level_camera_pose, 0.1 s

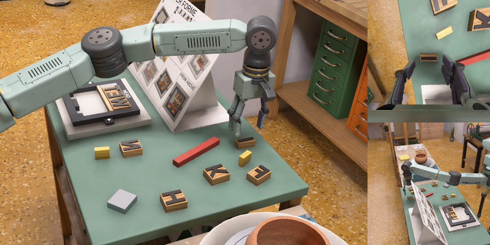R 191 644 974, 0 100 0, -93 0 -36, 62. Base. Camera 713, 2 55 83, 100 -4 0
R548661494500600500407500464062 B500500500

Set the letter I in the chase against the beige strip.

R548665494
